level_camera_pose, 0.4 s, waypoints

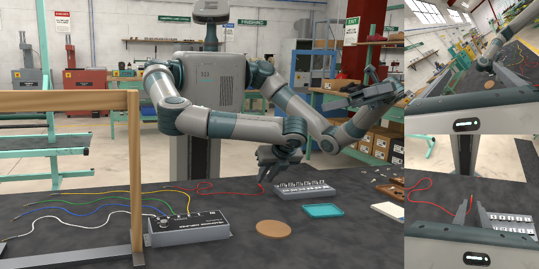R 214 392 1054, -14 75 65, 98 0 21, 26. L 413 121 969, -82 7 -57, -50 42 76, 128. Camera 439, 0 23 97, 100 -2 0
R553598514486575565598500521026 L603530492418507443450542576128

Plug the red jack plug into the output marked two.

R552606520486575565598500521026
